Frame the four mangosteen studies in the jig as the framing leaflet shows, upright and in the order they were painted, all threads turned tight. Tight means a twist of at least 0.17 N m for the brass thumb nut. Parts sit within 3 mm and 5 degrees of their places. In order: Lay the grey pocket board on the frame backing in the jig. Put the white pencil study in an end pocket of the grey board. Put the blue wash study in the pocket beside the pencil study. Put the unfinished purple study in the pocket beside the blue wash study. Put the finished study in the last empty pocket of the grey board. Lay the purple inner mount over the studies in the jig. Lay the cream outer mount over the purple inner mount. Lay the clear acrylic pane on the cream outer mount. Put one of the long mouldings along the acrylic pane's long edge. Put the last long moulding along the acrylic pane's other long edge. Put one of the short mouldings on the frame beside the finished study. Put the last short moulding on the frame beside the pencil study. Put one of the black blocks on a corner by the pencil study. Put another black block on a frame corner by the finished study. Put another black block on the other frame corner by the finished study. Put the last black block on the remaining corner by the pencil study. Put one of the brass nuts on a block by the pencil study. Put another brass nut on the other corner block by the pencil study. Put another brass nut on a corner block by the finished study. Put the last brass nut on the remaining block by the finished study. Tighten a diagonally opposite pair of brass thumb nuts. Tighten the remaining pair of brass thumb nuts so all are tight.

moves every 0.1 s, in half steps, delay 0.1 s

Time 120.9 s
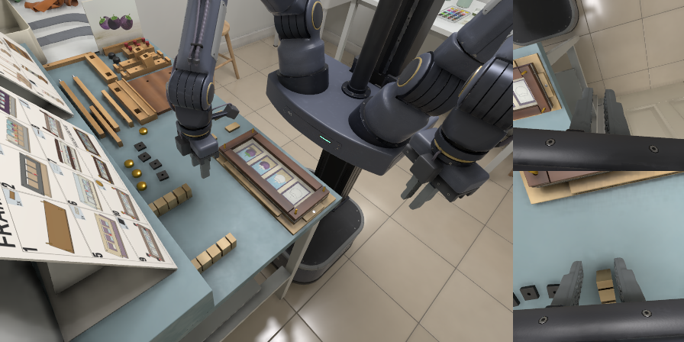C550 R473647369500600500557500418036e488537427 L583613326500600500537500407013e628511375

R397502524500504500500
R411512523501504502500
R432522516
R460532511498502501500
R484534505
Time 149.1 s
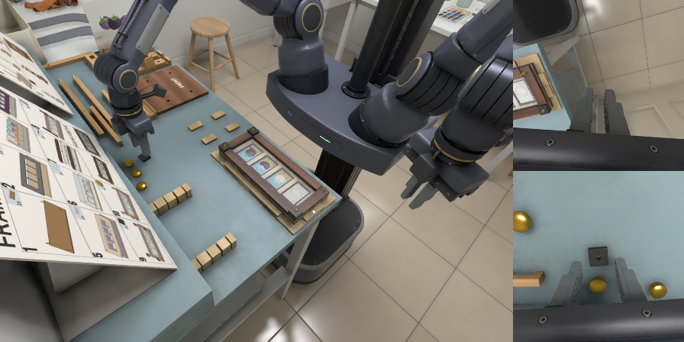C550 R435655390500600500573500431038e471548441 L582613327500600500537500407013e628511375

R503530501
R502534499
R500530500
R501516502
hold
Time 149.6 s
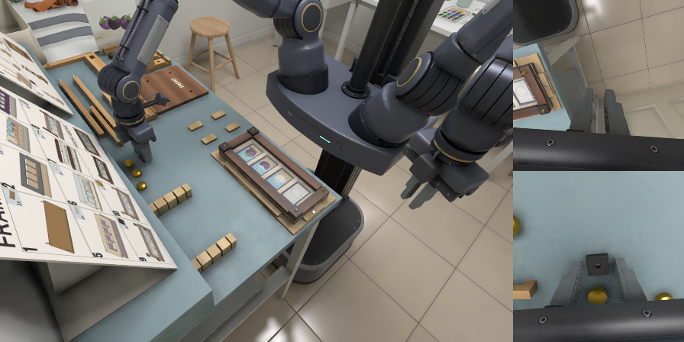C550 R435663390500600500573500431038e469553439 L582613327500600500537500407013e628511375

R501498502
R501498502500500500476
hold
hold
hold
hold
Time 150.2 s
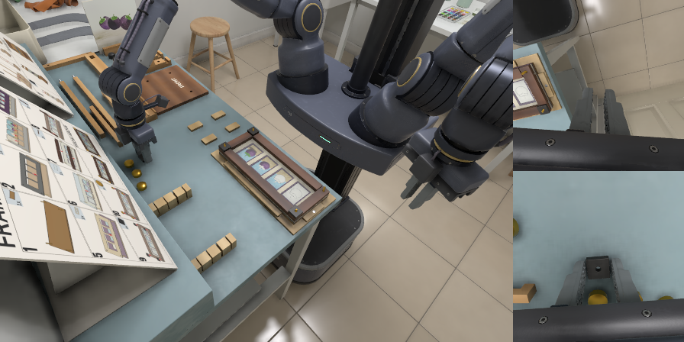C550 R435663390500600500573500431025e469552439 L582613327500600500537500407013e628511375

hold
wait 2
R501486502
R501468502
R503444501
R509430499
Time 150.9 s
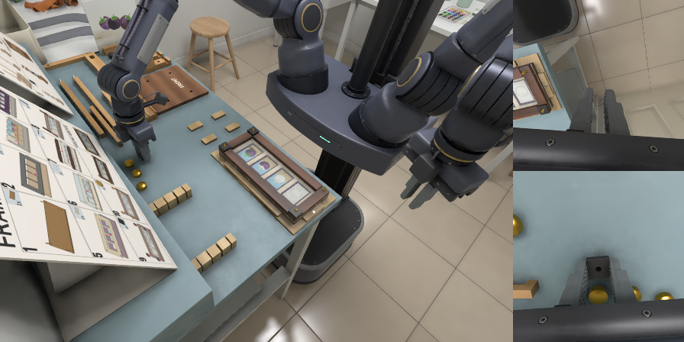C550 R435658391500600500573500431025e471548441 L582613327500600500537500407013e628511375

R529436494
R554454488
R582474480500502500500
R600492475
R606500474500502500500
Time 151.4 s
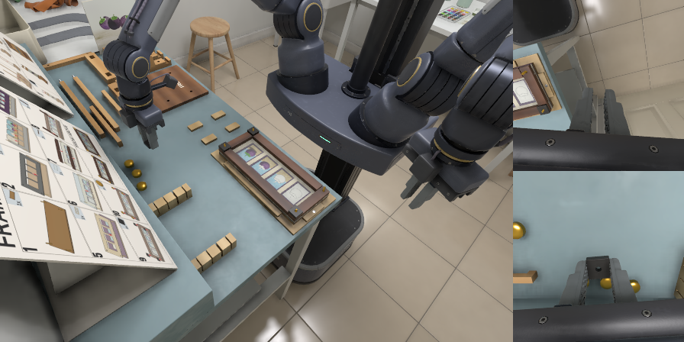C550 R449646387500600500572500431025e479537440 L582613327500600500537500407013e628511375

R608500473500502500500e532478475
R608500473500502500500
R610500471500502500500
R608500473500502500500
R611500473499502498500
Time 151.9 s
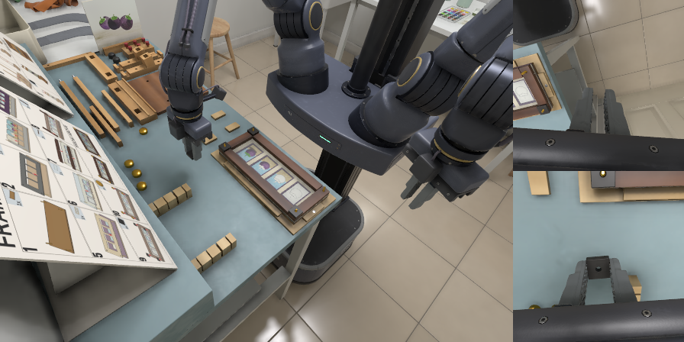C550 R478646379499600500571501429025e490531432 L582613326500600500537500407013e628511375

R609502474499502498500
R606502474500502500500
R605500472500502500500
R608500473
R608500473499502498500
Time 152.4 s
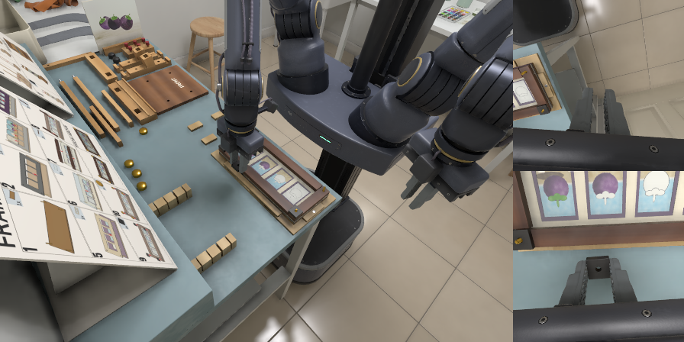C550 R508647371499600500569501428025e504529421 L583613326500600500537500407013e628511375

R609500474499504498500
R608500473e555506463
R608502473500502500500
R608500473500502500500
R604500475500502500500
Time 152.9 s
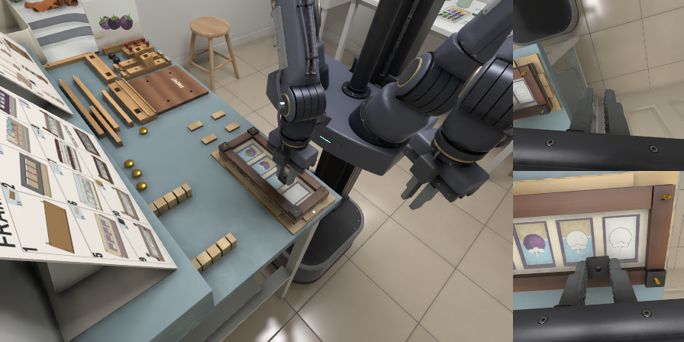C550 R537647363499600500567501426025e521530410 L583613326500600500537500407013e628511375

R584500480
R561500488499502498500
R532498494
hold
hold
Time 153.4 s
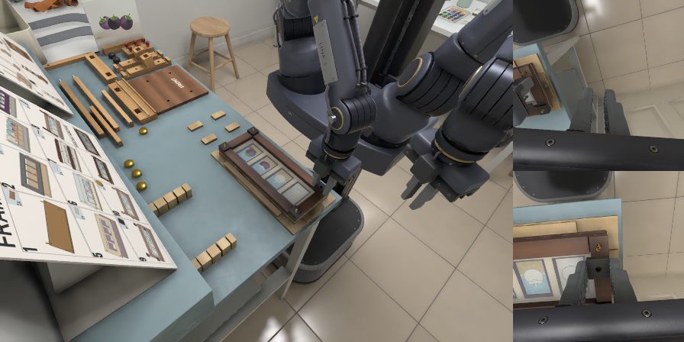C550 R554648358500600500566500425025e530532407 L583613326500600500537500407013e628511375

hold
hold
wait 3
R503500505
R505502508
R510502512
